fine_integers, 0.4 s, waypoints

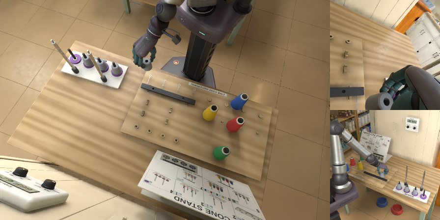R 442 -1 154, -1 1 -100, 98 -21 -1, 31, tips 15 22 124, 21 68 125, 4 68 126, -12 61 122, -28 63 109. Base. Camera 764 361 871, -27 -20 -94, -65 76 2
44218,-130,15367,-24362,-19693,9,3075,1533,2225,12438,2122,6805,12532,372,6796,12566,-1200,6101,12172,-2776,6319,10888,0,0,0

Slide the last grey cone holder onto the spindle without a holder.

50083,-16235,16430,-25080,-18799,-20,1588,1631,3713,12135,2025,6011,12339,422,6175,12366,-1202,6095,12174,-2768,6294,10890,-9,11,3
